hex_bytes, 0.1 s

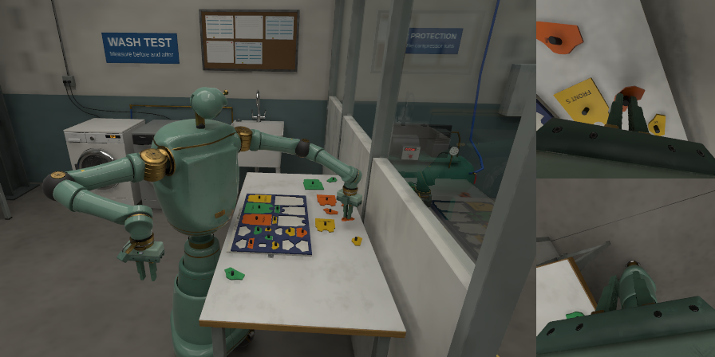R -379 703 854, 0 100 0, -100 0 10, 26. L 390 773 1390, 1 100 1, 73 -1 -69, 11. Base. Camera 827, 0 39 92, 100 -1 0

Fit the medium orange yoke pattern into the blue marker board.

800800800800800800C3C7297417BB80F7F56B6FFF800800800
